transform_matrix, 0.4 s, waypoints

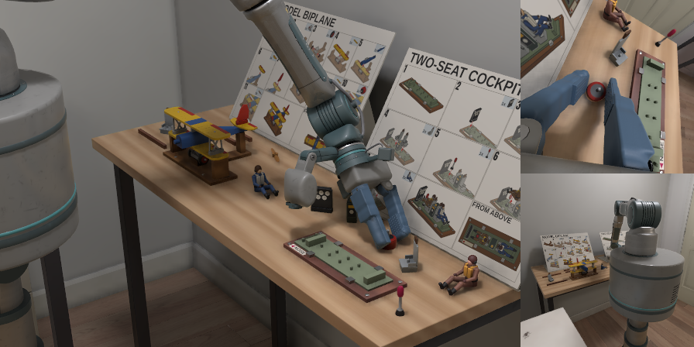R 425 -585 21, -27 -65 -71, -96 25 14, 30. Base. Camera -704 -1334 726, 68 62 -39, 66 -75 -4
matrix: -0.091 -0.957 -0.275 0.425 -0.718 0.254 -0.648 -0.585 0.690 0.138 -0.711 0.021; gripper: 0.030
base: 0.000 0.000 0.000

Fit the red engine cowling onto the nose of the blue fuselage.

matrix: -0.090 -0.957 -0.275 0.426 -0.719 0.254 -0.647 -0.583 0.689 0.140 -0.711 0.041; gripper: 0.024
